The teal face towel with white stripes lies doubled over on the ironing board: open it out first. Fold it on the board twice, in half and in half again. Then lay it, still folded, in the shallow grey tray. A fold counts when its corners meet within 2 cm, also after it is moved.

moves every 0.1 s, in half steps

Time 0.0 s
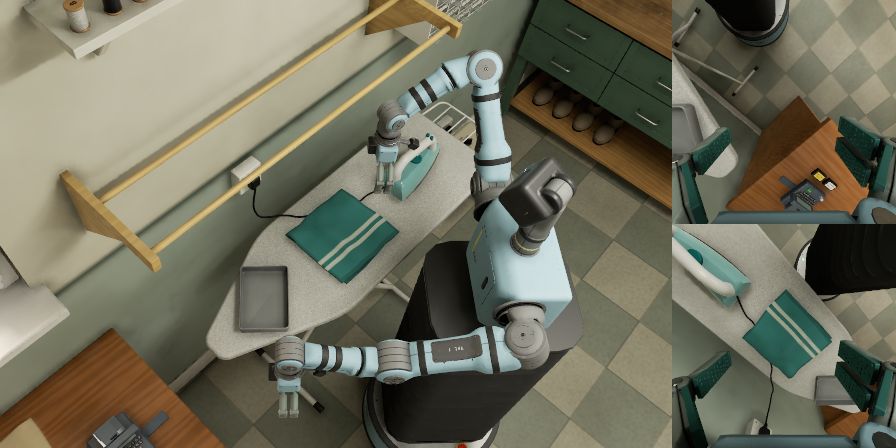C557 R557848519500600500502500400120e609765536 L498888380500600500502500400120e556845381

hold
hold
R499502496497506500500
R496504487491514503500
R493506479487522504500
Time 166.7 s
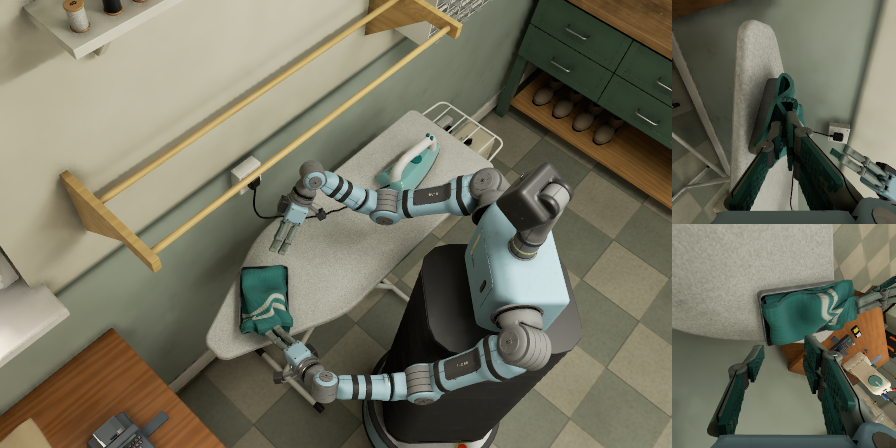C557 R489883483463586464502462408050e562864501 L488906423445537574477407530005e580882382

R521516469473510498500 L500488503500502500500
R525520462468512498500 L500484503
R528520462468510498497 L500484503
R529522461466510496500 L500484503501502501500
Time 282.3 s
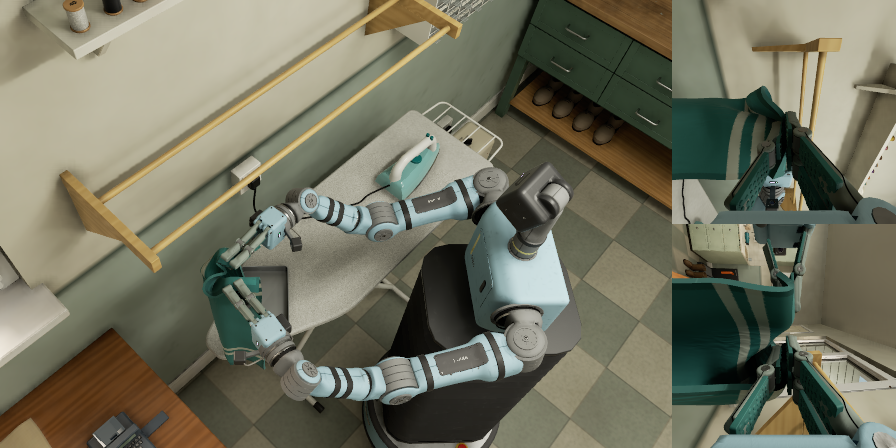C557 R466804422436490424506400508004e553841474 L469801402441498580501400498003e555832366

hold
hold
hold
hold
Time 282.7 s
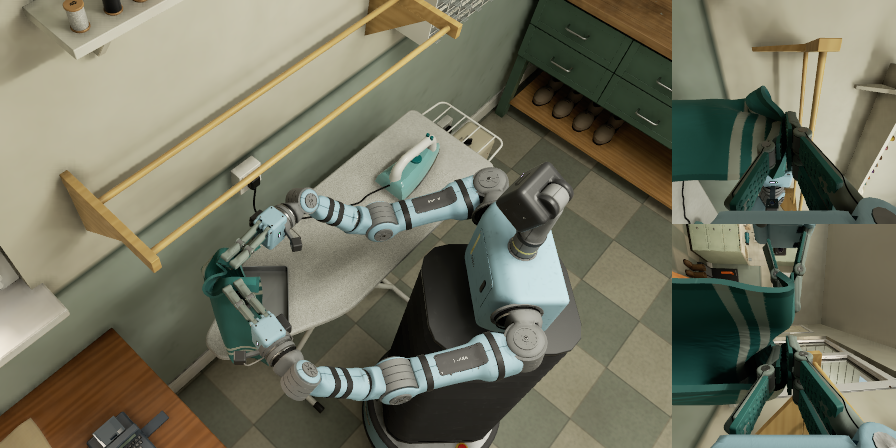C557 R466804422436490424506400508004e553841474 L469801402441498580501400498003e555832366

hold
hold
hold
hold
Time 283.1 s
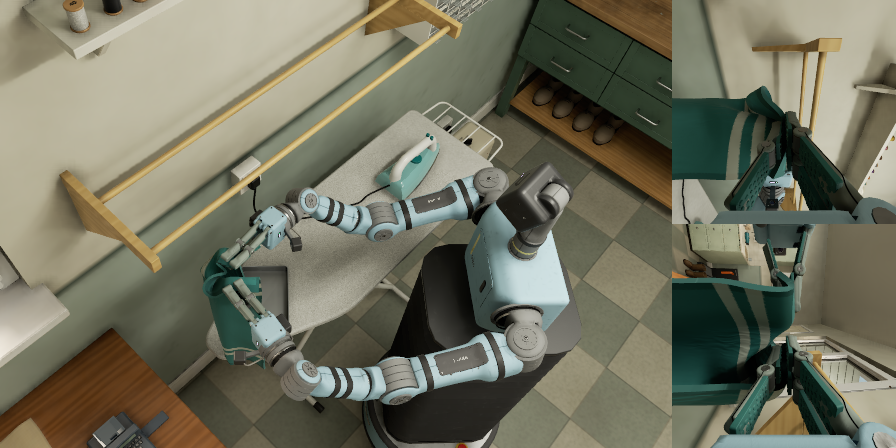C557 R466804422436490424506400508004e553841474 L469801402441498580501400498003e555832366

hold
hold
hold
hold
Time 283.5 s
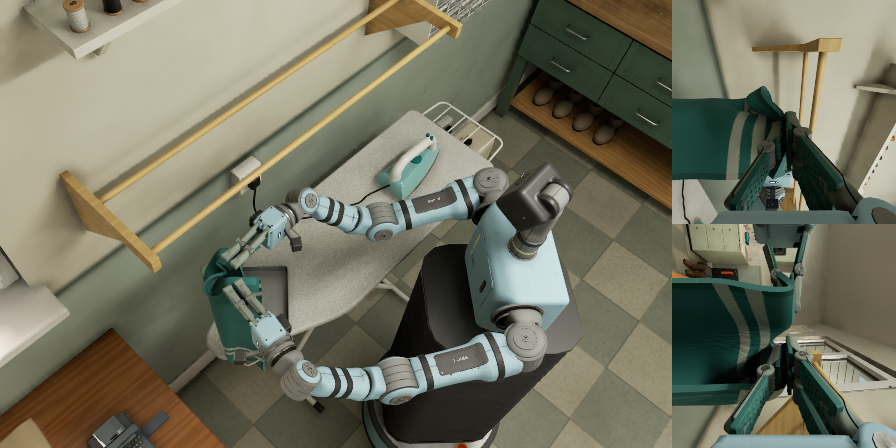C557 R466804422436490424506400508004e553841474 L469801402441498580501400498003e555832366

hold
hold
hold
hold
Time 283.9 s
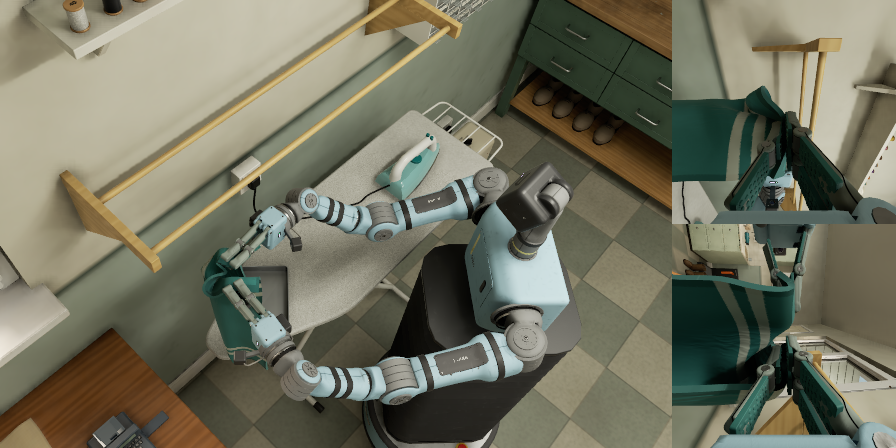C557 R466804422436490424506400508004e553841474 L469801402441498580501400498003e555832366

hold
R503512500 L503512500
R503526497501500499500 L503524500
R503534497 L503532500
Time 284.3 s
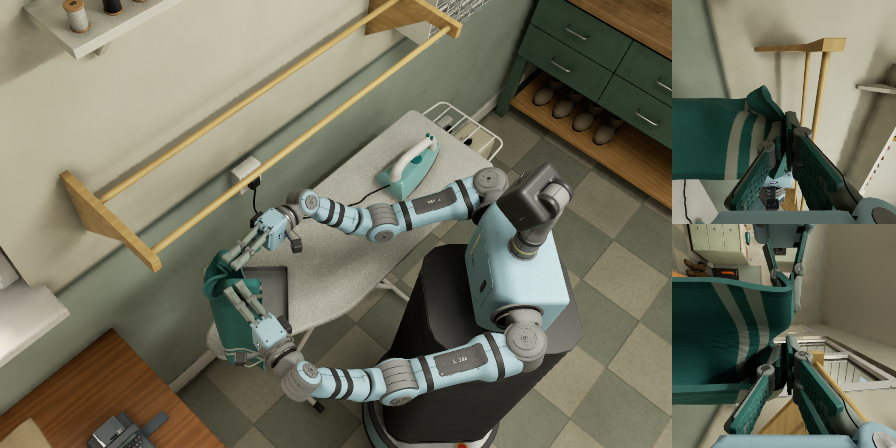C557 R467805422436490424506400508004e554843474 L470803402441498580501400498003e555835366

R503534497503498500500 L503532497
R503534497504498499500 L503530497
R503532500 L503528500
R502524514501502499500 L505520509
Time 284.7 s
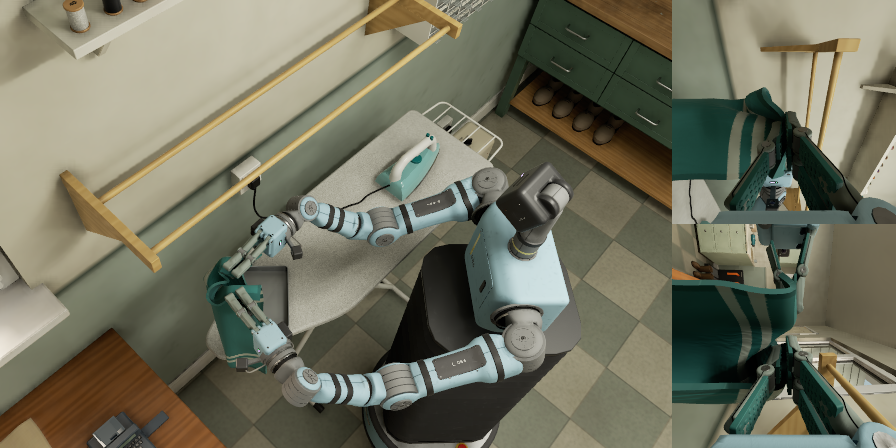C557 R467813421437493423505400505004e555847473 L470810401441498580501400498003e556840365

R501512530501504499500 L507510516
R500506538503504497500 L507504521497502500500
R499506540503502497500 L505502523
R499506540503502497500 L505500523499500499500
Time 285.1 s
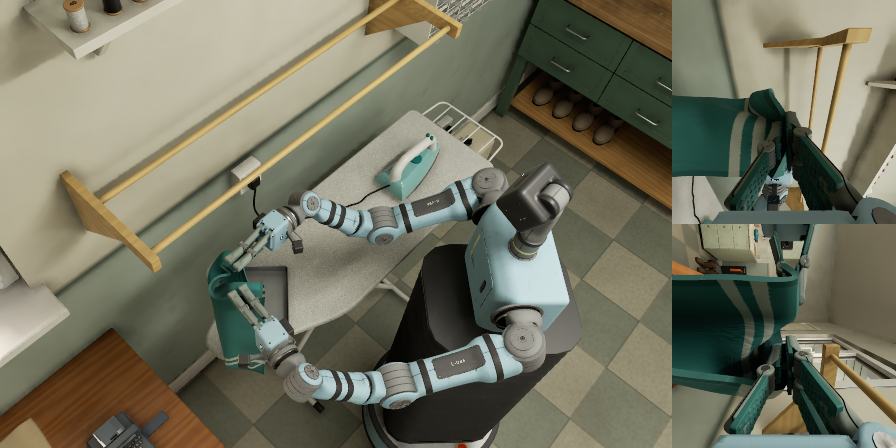C557 R467815428435495424504400504004e555850477 L471812405441499581501400499003e556842367

R499508540503502497500 L507502521
R502506540501504499500 L512502519
R502506542501504499500 L519502517500500500500
R502504542501504499500 L524500519
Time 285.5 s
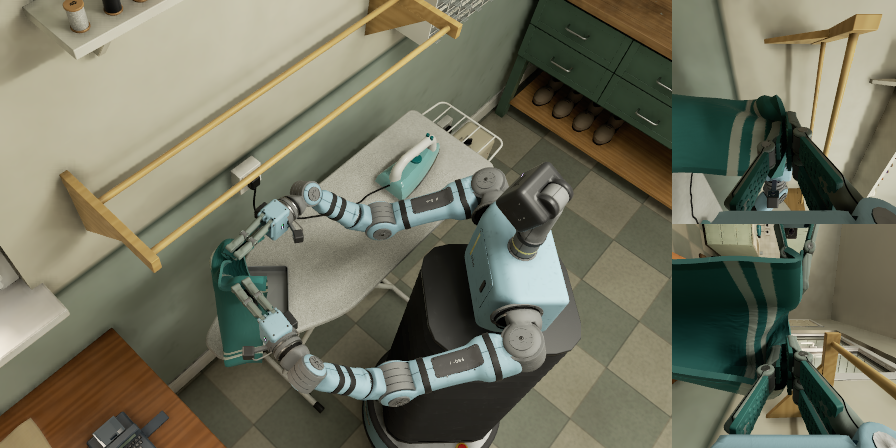C557 R467817436433497426502400502004e556852482 L473812409440499580500400500003e557846369

R500504544501504499500 L525500520500500500500
R502504545501504499500 L525500520
R502506545503504497500 L525502520
R500506544 L522502518500500500500
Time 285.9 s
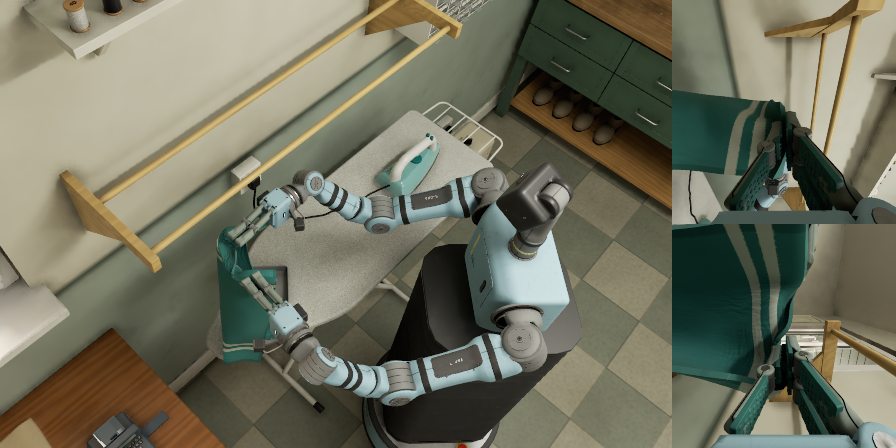C557 R467818446431499428501400501004e556854488 L478812413440500580500400500003e559852371

R500504541501502499500 L522500518
R501502527 L515500510
hold
R500500500500502500500
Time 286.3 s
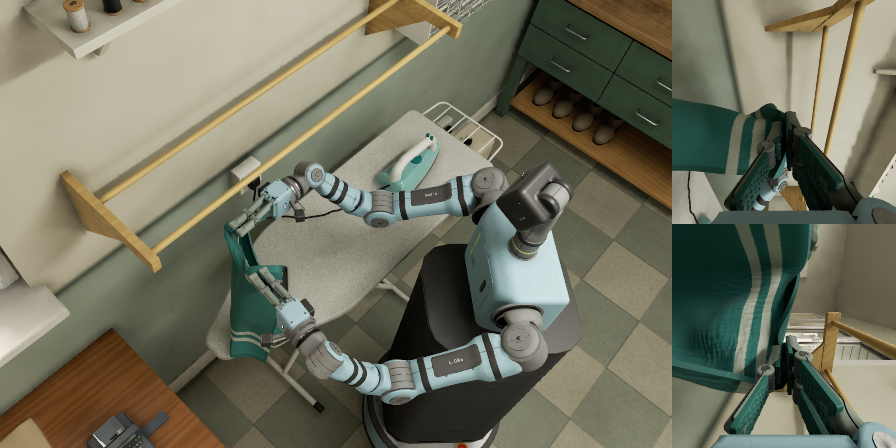C557 R467819452430500428500400500004e556854492 L481813416440500580500400500003e559854373

hold
hold
hold
L501498501
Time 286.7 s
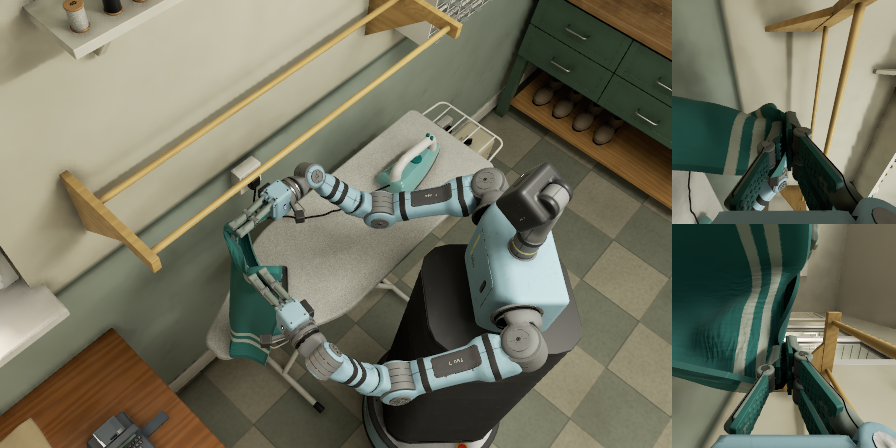C557 R467819451430500429500400500004e556854492 L481813415440500580500400500003e559854373

R503498503 L503496503
hold
L503498500
hold
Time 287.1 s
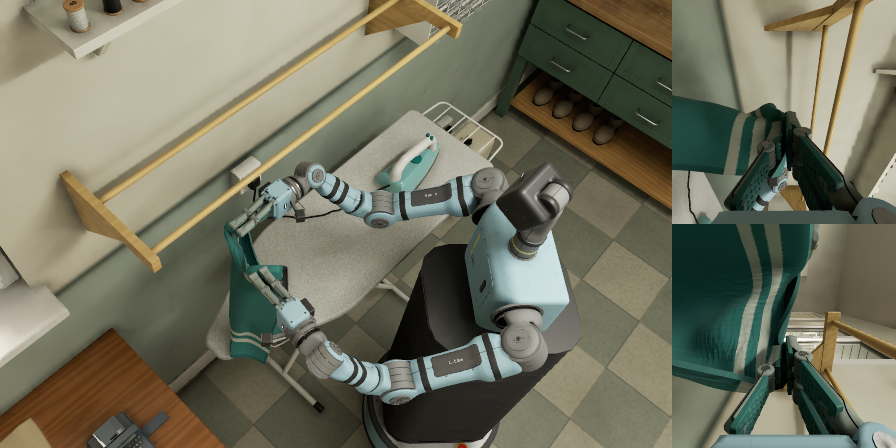C557 R467819452430500429500400500004e556855492 L481812416440500580500400500003e559854373

hold
hold
hold
hold
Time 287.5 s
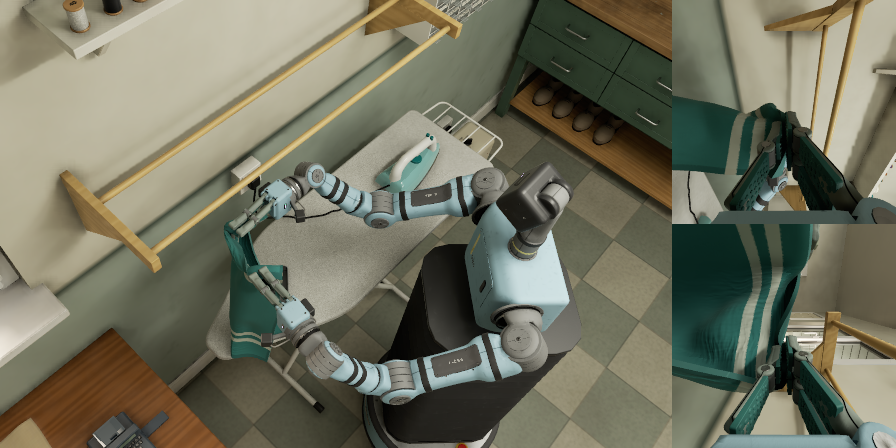C557 R467819451430500429500400500004e556855492 L481812416440500580500400500003e559854373

hold
hold
hold
hold
hold
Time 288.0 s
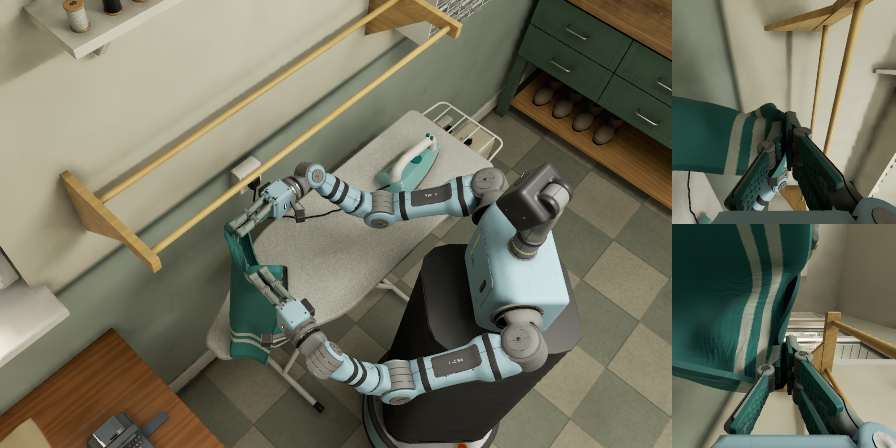C557 R467819451430500429500400500004e556855492 L481812416440500580500400500003e559854373

hold
hold
hold
hold
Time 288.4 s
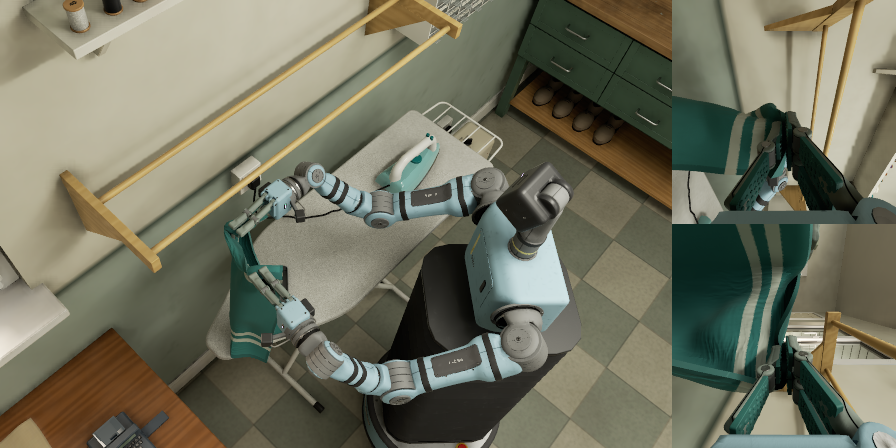C557 R467819452430500429500400500004e556855492 L481812416440500580500400500003e559854373

R500504506 L515498505501498501500
R500506511503500500500 L531498509
R501508516 L539498515
R501508516501502499500 L538498517
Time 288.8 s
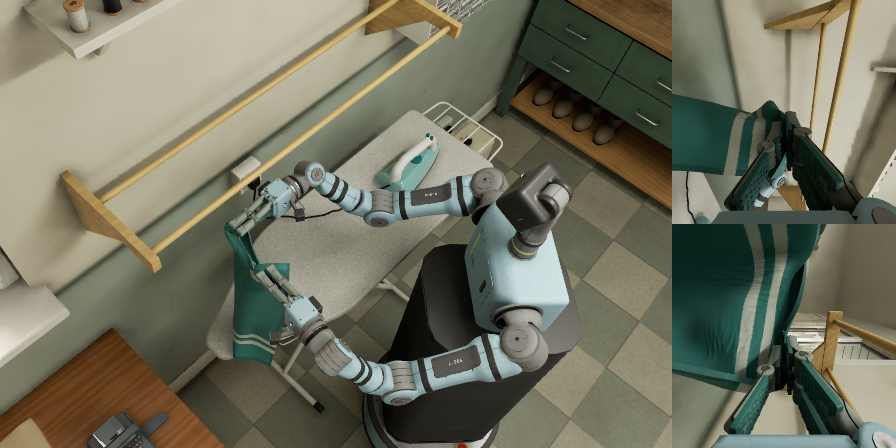C557 R467820453430501428500400499004e556855493 L486812417439499579500400500003e561858374

R500508517501502499500 L532498519
R498508516 L526500522500502500500
R500508514501502499500 L522502526
R501508516503502497500 L519502529500504500500
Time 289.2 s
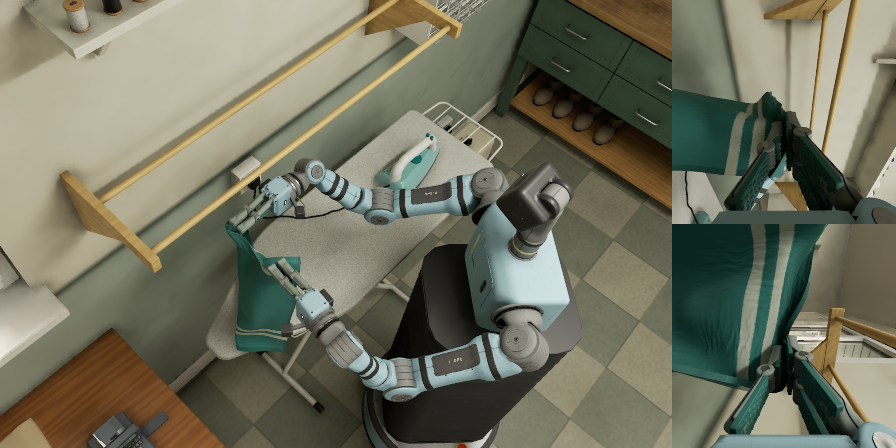C557 R467821456430502429499400499004e557855495 L492812422439500579500400500003e562861377

R502508517 L515502533499504499500
R502508517501502499500 L512504536499504499500
R502508517501504499500 L510504537
R502506514 L509504536500504500500
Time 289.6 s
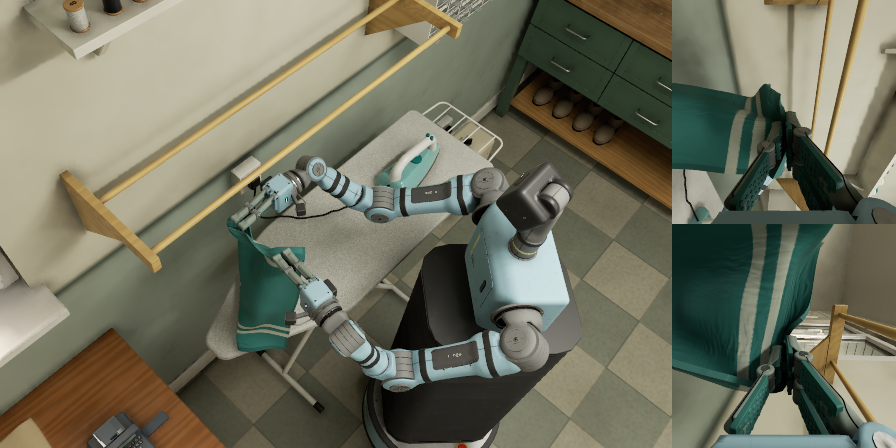C557 R468823459429503430498400497004e558856498 L494813429441501581500400500003e563862384

R503504509 L507502521
hold
hold
L501500499500500500500
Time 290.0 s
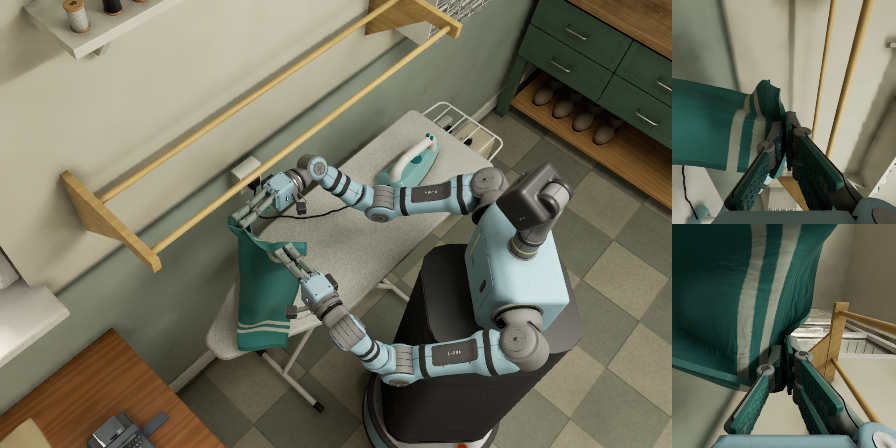C557 R468824460428504430498400497004e558857498 L495814432442501581499400501003e563862386

hold
hold
hold
hold
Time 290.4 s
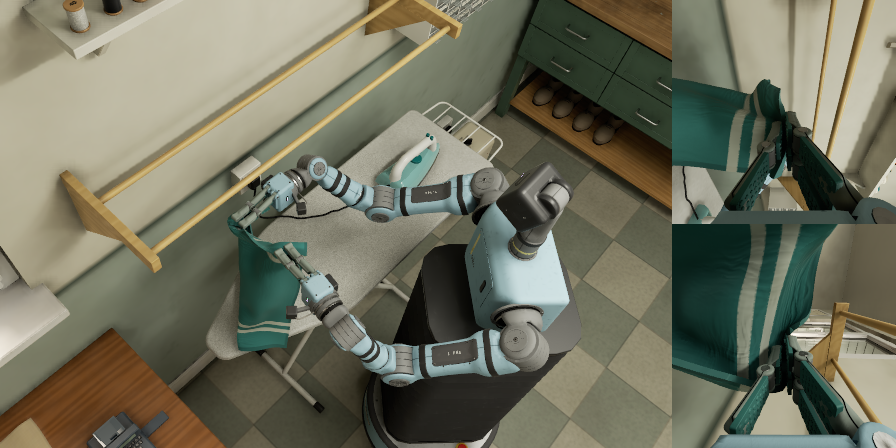C557 R468824460428504430498400497004e558857498 L495814432442501581499400501003e563862386

hold
hold
hold
hold
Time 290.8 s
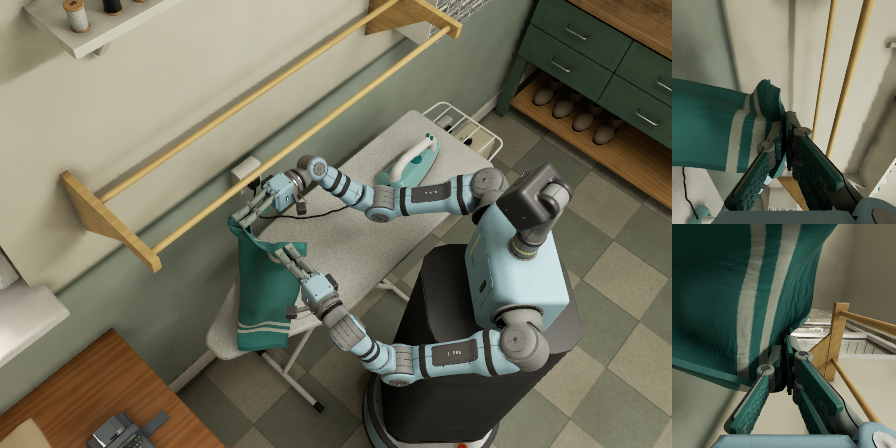C557 R468824460428504430498400497004e558857498 L495814432442501581499400501003e563862386

hold
hold
hold
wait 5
R503500506500498500500 L491490508
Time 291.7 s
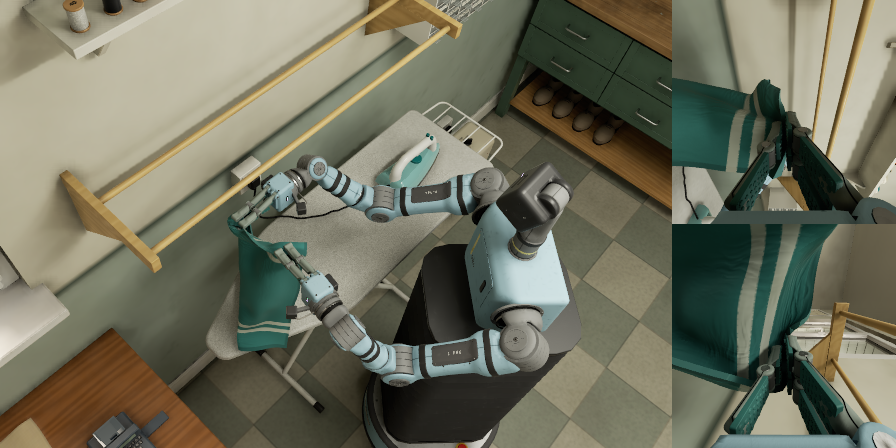C557 R468824460428504430498400497004e558857498 L495814432442501581499400501003e563862386

R507502513 L481482518
R508504517500498500500 L477480525497500500500
R509504519 L480484528
R508504517500496500500 L481490529499502499500
